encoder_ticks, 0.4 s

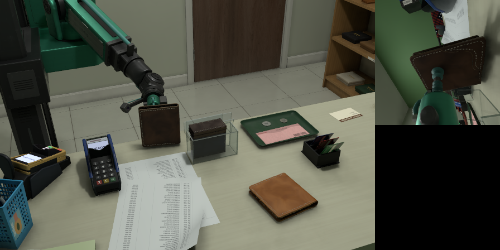R joints 67 70 26 22 66 38 32, 208 -647 95, -19 -98 -3, 4 3 -100, 0. Torso joints 581. Camera -2 -1644 696, 25 81 -53, 95 -31 -3
2809,2847,26,22,2803,2479,2413,0,581

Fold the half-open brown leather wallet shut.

2782,2848,31,26,2881,2564,2358,0,581
